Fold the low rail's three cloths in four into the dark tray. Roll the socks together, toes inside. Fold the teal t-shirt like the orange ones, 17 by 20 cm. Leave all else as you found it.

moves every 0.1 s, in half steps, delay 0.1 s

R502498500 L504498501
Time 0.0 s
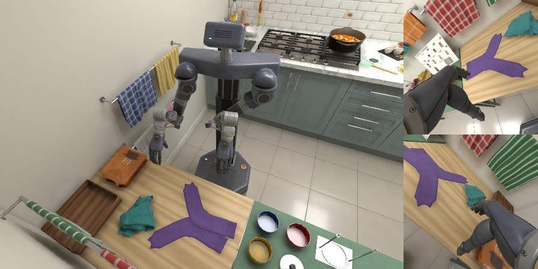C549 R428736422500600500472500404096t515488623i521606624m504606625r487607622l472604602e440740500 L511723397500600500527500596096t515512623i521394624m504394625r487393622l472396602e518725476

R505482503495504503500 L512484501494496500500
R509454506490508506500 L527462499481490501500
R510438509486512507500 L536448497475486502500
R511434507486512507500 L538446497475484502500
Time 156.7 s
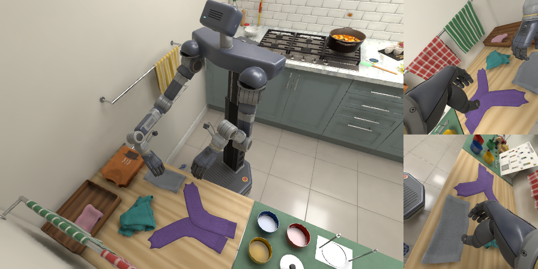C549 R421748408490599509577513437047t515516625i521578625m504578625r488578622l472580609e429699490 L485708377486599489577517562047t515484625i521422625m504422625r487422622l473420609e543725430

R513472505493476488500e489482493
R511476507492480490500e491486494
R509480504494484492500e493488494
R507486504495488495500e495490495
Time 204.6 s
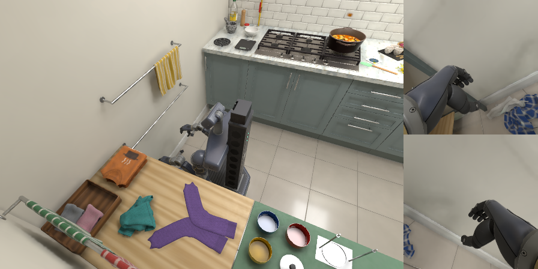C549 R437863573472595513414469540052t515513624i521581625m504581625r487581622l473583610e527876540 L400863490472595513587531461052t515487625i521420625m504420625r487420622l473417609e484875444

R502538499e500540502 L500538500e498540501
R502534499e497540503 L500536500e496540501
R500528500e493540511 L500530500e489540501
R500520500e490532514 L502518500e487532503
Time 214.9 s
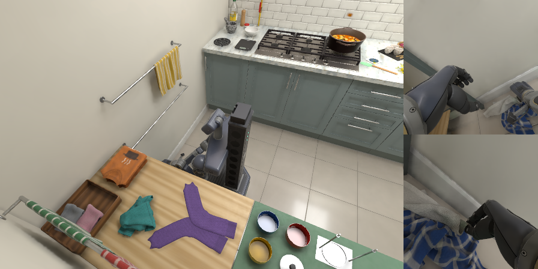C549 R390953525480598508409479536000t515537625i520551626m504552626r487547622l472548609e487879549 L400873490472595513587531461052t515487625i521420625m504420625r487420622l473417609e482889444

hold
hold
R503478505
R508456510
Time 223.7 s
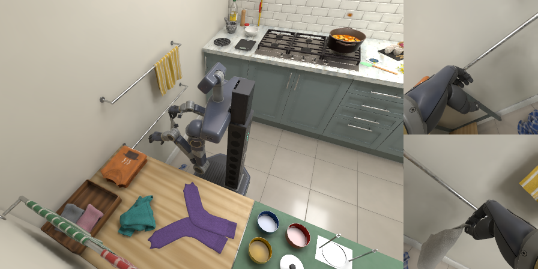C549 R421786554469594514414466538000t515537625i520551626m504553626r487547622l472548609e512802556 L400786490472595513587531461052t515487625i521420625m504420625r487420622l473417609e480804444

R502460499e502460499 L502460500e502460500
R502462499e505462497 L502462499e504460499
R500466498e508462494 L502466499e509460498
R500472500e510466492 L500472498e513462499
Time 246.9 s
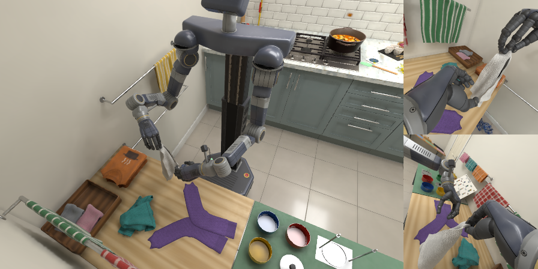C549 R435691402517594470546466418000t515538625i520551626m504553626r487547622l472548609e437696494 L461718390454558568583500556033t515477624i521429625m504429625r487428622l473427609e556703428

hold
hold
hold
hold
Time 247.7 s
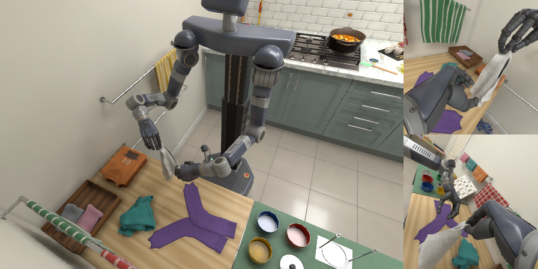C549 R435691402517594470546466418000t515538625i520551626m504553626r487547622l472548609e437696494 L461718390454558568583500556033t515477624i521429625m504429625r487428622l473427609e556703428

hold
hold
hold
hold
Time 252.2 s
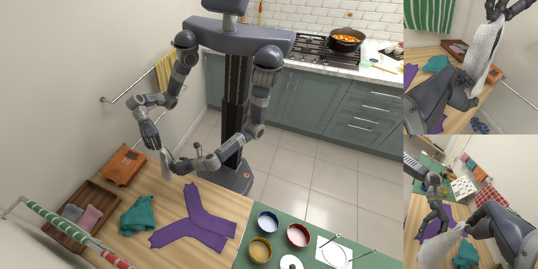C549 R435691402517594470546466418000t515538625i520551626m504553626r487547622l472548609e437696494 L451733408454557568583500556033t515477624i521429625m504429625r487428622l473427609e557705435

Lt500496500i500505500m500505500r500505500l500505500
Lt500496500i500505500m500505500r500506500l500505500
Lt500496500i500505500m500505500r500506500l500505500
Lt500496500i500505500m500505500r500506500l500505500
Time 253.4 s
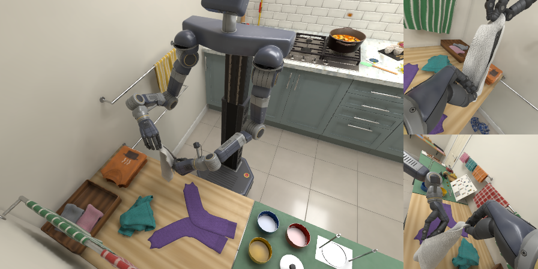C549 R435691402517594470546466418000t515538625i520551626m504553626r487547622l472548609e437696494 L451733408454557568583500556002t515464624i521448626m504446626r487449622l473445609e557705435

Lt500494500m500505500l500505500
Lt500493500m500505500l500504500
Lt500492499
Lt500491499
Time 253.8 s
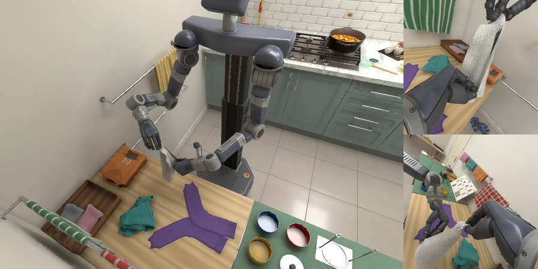C549 R435691402517594470546466418000t515538625i520551626m504553626r487547622l472548609e437696494 L451733408454557568583500556000t515462626i522449626m504452626r487453622l473450609e557705435

Lt501491497m500502498
Lt502483494i499509497m500504498
Lt503477490i498512495m501507496
Lt503477489i498513494
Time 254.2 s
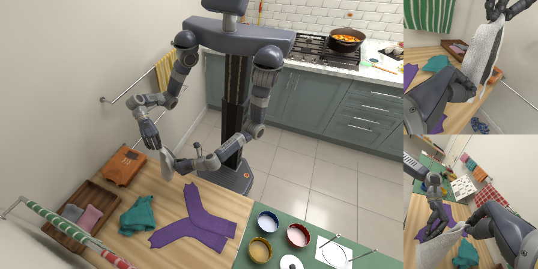C549 R435691402517594470546466418000t515538625i520551626m504553626r487547622l472548609e437696494 L451733408454557568583500556000t514457625i522450626m504452626r487453622l473451609e557705435

Lt503478490
Lm500507496
hold
hold
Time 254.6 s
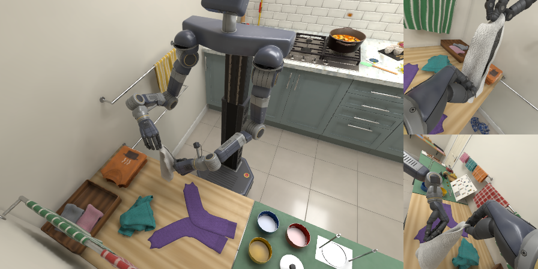C549 R435691402517594470546466418000t515538625i520551626m504553626r487547622l472548609e437696494 L451733408454557568583500556000t514456624i520449625m505452626r487453622l473451609e557705435

hold
hold
hold
hold
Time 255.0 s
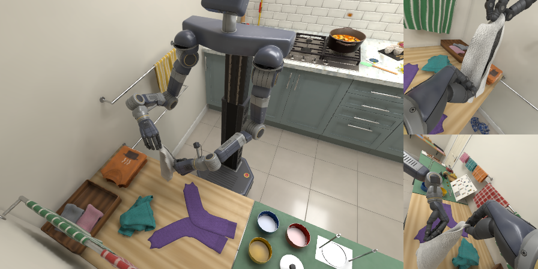C549 R435691402517594470546466418000t515538625i520551626m504553626r487547622l472548609e437696494 L451733408454557568583500556000t514456624i520449625m505453626r487453622l473451609e557705435

hold
hold
hold
hold
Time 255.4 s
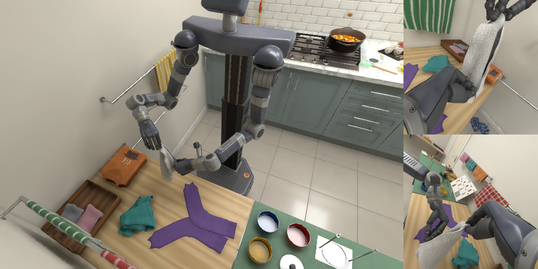C549 R435691402517594470546466418000t515538625i520551626m504553626r487547622l472548609e437696494 L451733408454557568583500556000t514456624i520449625m505453626r487453622l473451609e557705435

hold
hold
hold
hold
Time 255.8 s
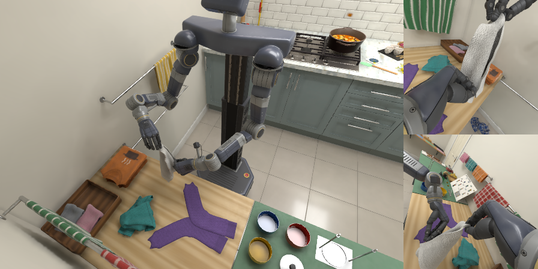C549 R435691402517594470546466418000t515538625i520551626m504553626r487547622l472548609e437696494 L451733408454557568583500556000t514456624i520449625m505453626r487453622l473451609e557705435

hold
hold
hold
hold
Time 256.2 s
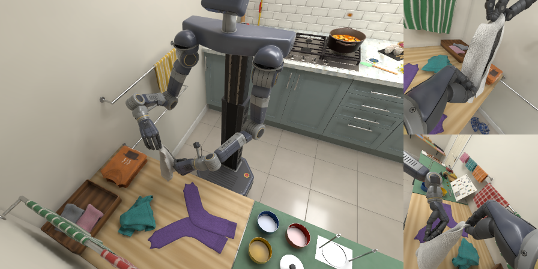C549 R435691402517594470546466418000t515538625i520551626m504553626r487547622l472548609e437696494 L451733408454557568583500556000t514456624i520449625m505453626r487453622l473451609e557705435

hold
hold
hold
hold
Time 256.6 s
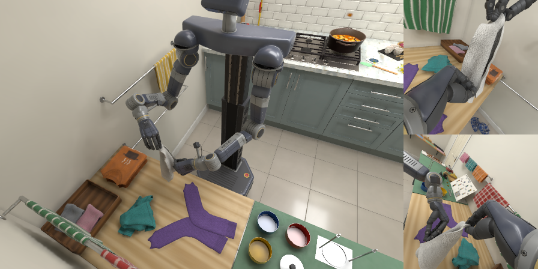C549 R435691402517594470546466418000t515538625i520551626m504553626r487547622l472548609e437696494 L451733408454557568583500556000t514456624i520449625m505453626r487453622l473451609e557705435

hold
hold
hold
hold
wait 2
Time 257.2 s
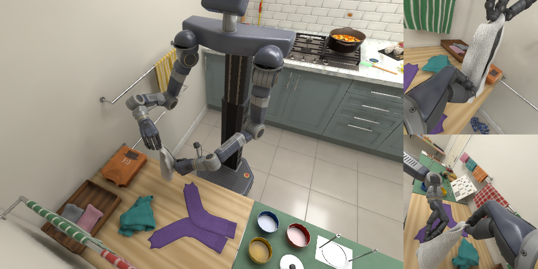C549 R435691402517594470546466418000t515538625i520551626m504553626r487547622l472548609e437696494 L451733408454557568583500556000t514456624i520449625m505453626r487453622l473451609e557705435

hold
hold
hold
hold
hold
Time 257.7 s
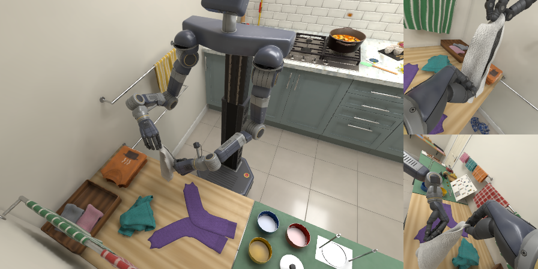C549 R435691402517594470546466418000t515538625i520551626m504553626r487547622l472548609e437696494 L451733408454557568583500556000t514456624i520449625m505453626r487453622l473451609e557705435

hold
hold
hold
hold
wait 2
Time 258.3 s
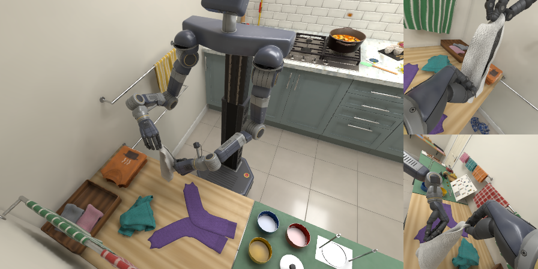C549 R435691402517594470546466418000t515538625i520551626m504553626r487547622l472548609e437696494 L451733408454557568583500556000t514456624i520449625m505453626r487453622l473451609e557705435

hold
hold
hold
hold
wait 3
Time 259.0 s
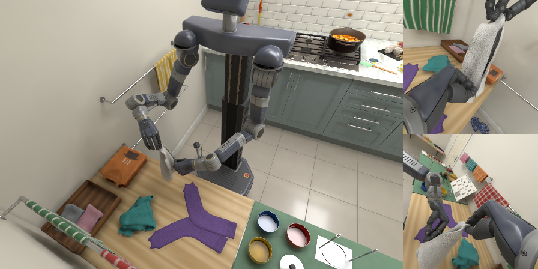C549 R435691402517594470546466418000t515538625i520551626m504553626r487547622l472548609e437696494 L451733408454557568583500556000t514456624i520449625m505453626r487453622l473451609e557705435

hold
hold
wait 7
L507494496500490500500
L513488489500480500500t503484493i500509496m500503497r500497500l499497500
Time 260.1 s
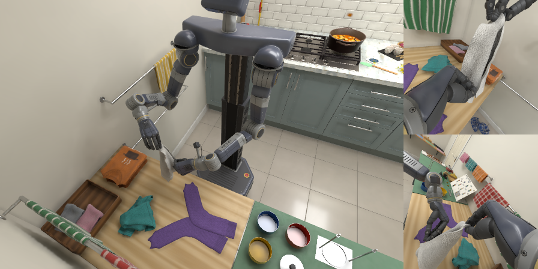C549 R435691402517594470546466418000t515538625i520551626m504553626r487547622l472548609e437696494 L451733408454557568582500557000t514456624i520449625m505453626r487453622l473451609e557705435

L516484487501476502500t502500498i501494501m499492500r500489501l498490501
L513484489501476502500t501516500i500486500m499482500r500478502l499484501
L513486489501476502500t500520501i500485500m500482500r500485500l500485500
L513488489501476502500t500516501i500487499r501493499
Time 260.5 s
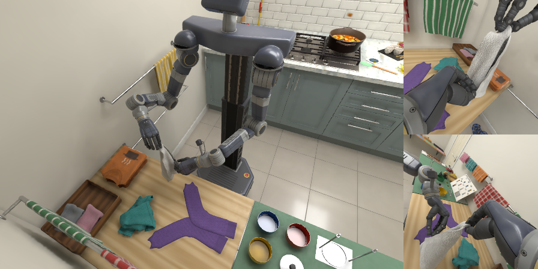C549 R435691402517594470546466418000t515538625i520551626m504553626r487547622l472548609e437696494 L453730404441556559571500571009t515464624i521441626m504440625r487437624l471438610e560706442

L513488489500476500500m500494500r500496498l501493499
L513486489500476500500r500497499
L513486489501476502500m500499500
L513486489501476502500
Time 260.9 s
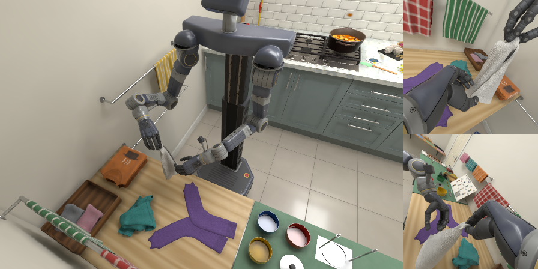C549 R435691402517594470546466418000t515538625i520551626m504553626r487547622l472548609e437696494 L455727401431555547556500583029t515475624i521431625m504431625r487431622l473429609e564706449

L513488489501476502500
L513488489500476502500
L513486489500476500500
L513486491502478500500
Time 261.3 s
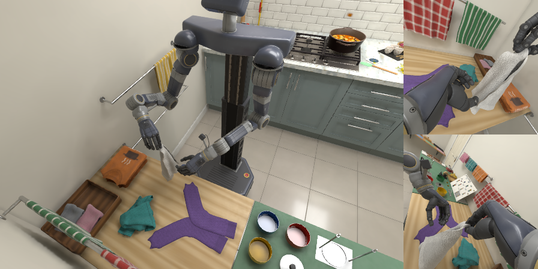C549 R435691402517594470546466418000t515538625i520551626m504553626r487547622l472548609e437696494 L458724397423554533540500592030t515475624i521431625m504431625r487431622l473429609e567706455

L508492494501486502500
hold
hold
hold
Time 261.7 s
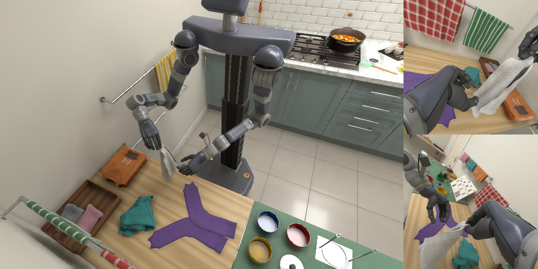C549 R435691402517594470546466418000t515538625i520551626m504553626r487547622l472548609e437696494 L459723396420553527532500595030t515475624i521431625m504431625r487431622l473429609e568705457

L501498502
hold
hold
hold
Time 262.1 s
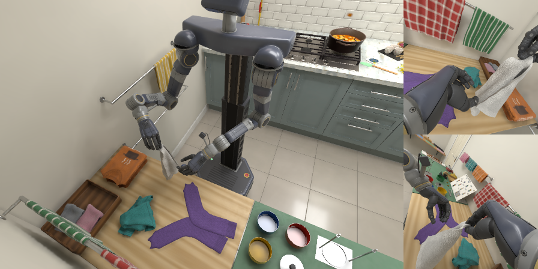C549 R435691402517594470546466418000t515538625i520551626m504553626r487547622l472548609e437696494 L459723396420553527532500595030t515475624i521431625m504431625r487431622l473429609e568705457

hold
hold
hold
hold
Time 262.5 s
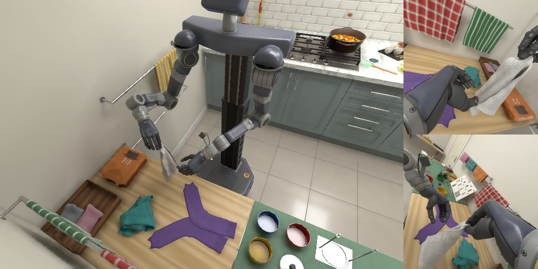C549 R435691402517594470546466418000t515538625i520551626m504553626r487547622l472548609e437696494 L459723396420553527532500595030t515475624i521431625m504431625r487431622l473429609e568705457

hold
hold
hold
hold
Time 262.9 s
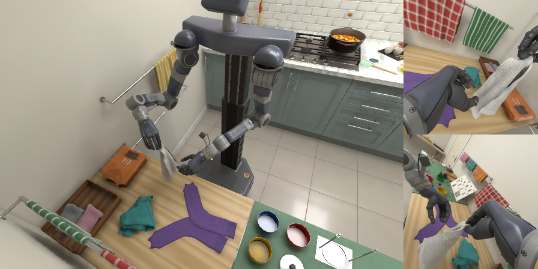C549 R435691402517594470546466418000t515538625i520551626m504553626r487547622l472548609e437696494 L459723396420553527532500595030t515475624i521431625m504431625r487431622l473429609e568705457

hold
hold
hold
hold
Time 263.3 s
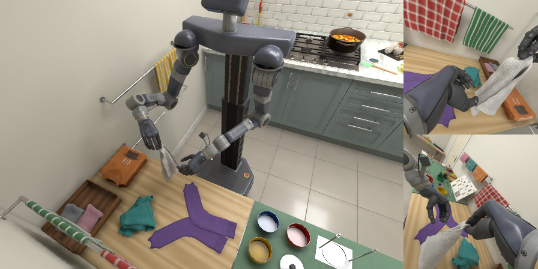C549 R435691402517594470546466418000t515538625i520551626m504553626r487547622l472548609e437696494 L459723396420553527532500595030t515475624i521431625m504431625r487431622l473429609e568705457

hold
hold
hold
hold
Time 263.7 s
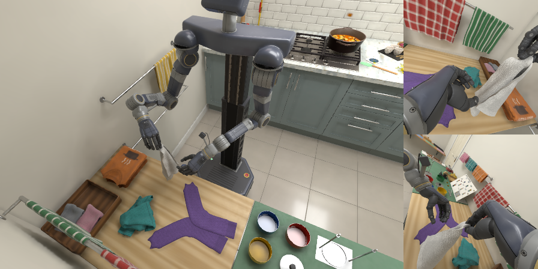C549 R435691402517594470546466418000t515538625i520551626m504553626r487547622l472548609e437696494 L459723396420553527532500595030t515475624i521431625m504431625r487431622l473429609e568705457

hold
hold
hold
hold
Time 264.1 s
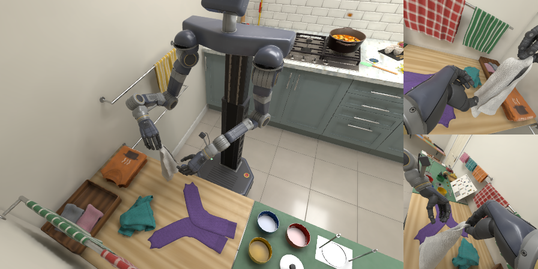C549 R435691402517594470546466418000t515538625i520551626m504553626r487547622l472548609e437696494 L459723396420553527532500595030t515475624i521431625m504431625r487431622l473429609e568705457

hold
hold
hold
hold
hold
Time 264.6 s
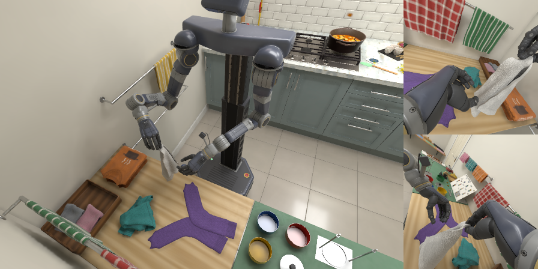C549 R435691402517594470546466418000t515538625i520551626m504553626r487547622l472548609e437696494 L459723396420553527532500595030t515475624i521431625m504431625r487431622l473429609e568705457

hold
hold
hold
hold
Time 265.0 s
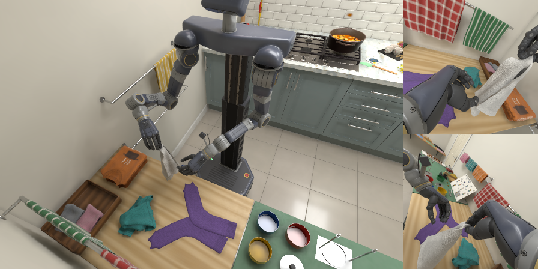C549 R435691402517594470546466418000t515538625i520551626m504553626r487547622l472548609e437696494 L459723396420553527532500595030t515475624i521431625m504431625r487431622l473429609e568705457

hold
hold
hold
hold
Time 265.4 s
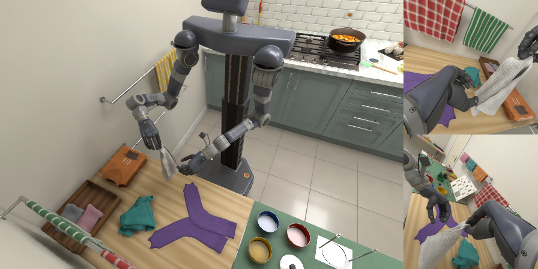C549 R435691402517594470546466418000t515538625i520551626m504553626r487547622l472548609e437696494 L459723396420553527532500595030t515475624i521431625m504431625r487431622l473429609e568705457

hold
hold
hold
hold
L502508509
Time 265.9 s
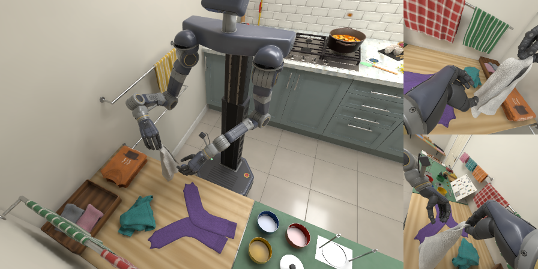C549 R435691402517594470546466418000t515538625i520551626m504553626r487547622l472548609e437696494 L459723396420553527532500595030t515475624i521431625m504431625r487431622l473429609e568705457

L500518516
L498524522498498500500
L500524523
L501522521
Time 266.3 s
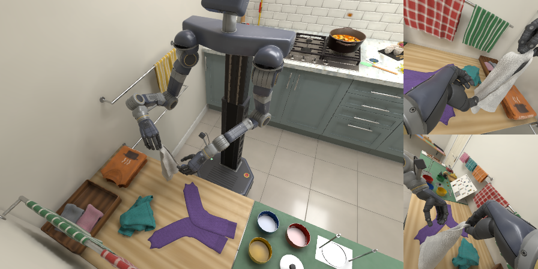C549 R435691402517594470546466418000t515538625i520551626m504553626r487547622l472548609e437696494 L458726399420554526531500595030t515475624i521431625m504431625r487431622l473429609e569705459

L499520518
L496514516
L491506510
L490502508
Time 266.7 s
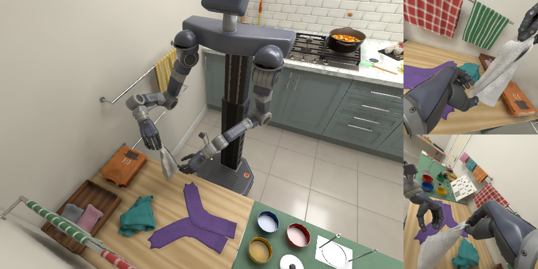C549 R435691402517594470546466418000t515538625i520551626m504553626r487547622l472548609e437696494 L457731403420554526531500595030t515475624i521431625m504431625r487431622l473429609e571705460

L492504508
L492504508
L492502508
L492502508
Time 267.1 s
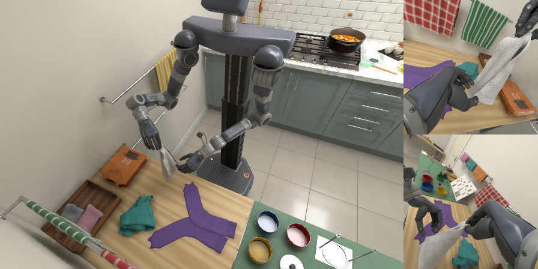C549 R435691402517594470546466418000t515538625i520551626m504553626r487547622l472548609e437696494 L455732404420554526531500595030t515475624i521431625m504431625r487431622l473429609e570705459

L492502508
L492502508
L492502508
L492502508
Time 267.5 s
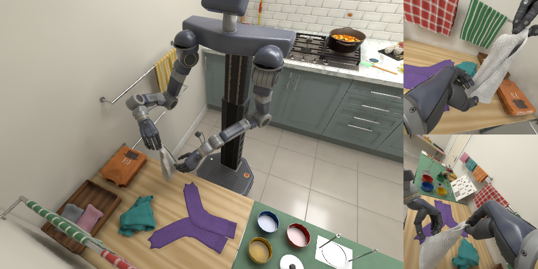C549 R435691402517594470546466418000t515538625i520551626m504553626r487547622l472548609e437696494 L453733406420554526531500595030t515475624i521431625m504431625r487431622l473429609e570705457

L492502508
L492504508
L492504508
hold
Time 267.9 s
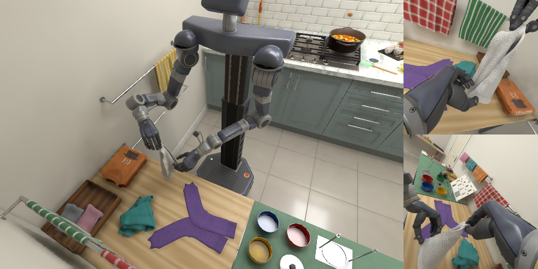C549 R435691402517594470546466418000t515538625i520551626m504553626r487547622l472548609e437696494 L450734408420554526531500595030t515475624i521431625m504431625r487431622l473429609e569705456

hold
hold
hold
hold
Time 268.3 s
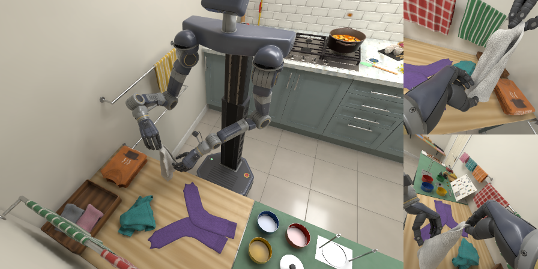C549 R435691402517594470546466418000t515538625i520551626m504553626r487547622l472548609e437696494 L449734408420554526531500595030t515475624i521431625m504431625r487431622l473429609e569706455

hold
hold
hold
hold
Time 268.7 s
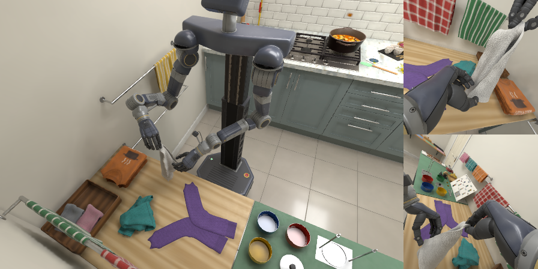C549 R435691402517594470546466418000t515538625i520551626m504553626r487547622l472548609e437696494 L449734408420554526531500595030t515475624i521431625m504431625r487431622l473429609e569706455

hold
hold
hold
hold
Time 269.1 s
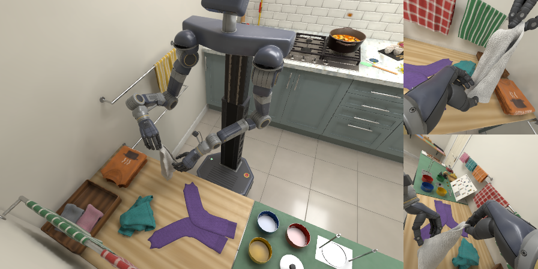C549 R435691402517594470546466418000t515538625i520551626m504553626r487547622l472548609e437696494 L449734408420554526531500595030t515475624i521431625m504431625r487431622l473429609e569706455

hold
hold
hold
hold
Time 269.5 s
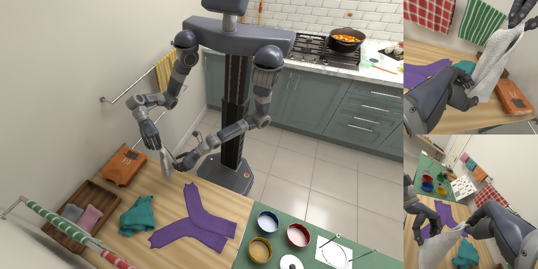C549 R435691402517594470546466418000t515538625i520551626m504553626r487547622l472548609e437696494 L449734408420554526531500595030t515475624i521431625m504431625r487431622l473429609e569706455

hold
hold
L500498502t500495500i500504500m500505500r500505500l500505500
L499500504
L499500506m500505500r500505500l500505500
